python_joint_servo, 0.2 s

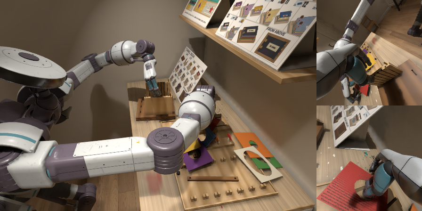R joints 126 8 -94 66 85 -48 12, 901 220 24, 1 3 -100, 65 76 3, 28, tips 24 24 133, 25 89 135, 9 55 93. L joints 112 76 -58 115 122 -73 -64, 622 294 187, 29 -11 -95, 13 99 -8, 38, tips 22 -29 153, 30 -87 155, 6 -87 154. Torso joints 283. Base. Camera 501 -715 746, 11 83 -54, 99 -16 -5
right.servo_j([2.200, 0.142, -1.638, 1.159, 1.481, -0.846, 0.202])
right.gripper.move(0.028)
right.move_thumb(0.024, 0.024, 0.133)
right.move_index(0.025, 0.089, 0.135)
right.move_middle(0.009, 0.055, 0.093)
left.servo_j([1.957, 1.319, -1.008, 2.005, 2.129, -1.272, -1.109])
left.gripper.move(0.038)
left.move_thumb(0.022, -0.029, 0.153)
left.move_index(0.030, -0.087, 0.155)
left.move_middle(0.006, -0.087, 0.154)
torso.move(0.283)
base.move(0.000, 0.000, 0.000)

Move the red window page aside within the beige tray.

right.servo_j([2.214, 0.145, -1.625, 1.167, 1.485, -0.862, 0.204])
right.gripper.move(0.026)
right.move_thumb(0.024, 0.025, 0.133)
right.move_index(0.025, 0.090, 0.135)
right.move_middle(0.009, 0.055, 0.092)
left.servo_j([1.957, 1.319, -1.008, 2.006, 2.130, -1.271, -1.108])
left.gripper.move(0.037)
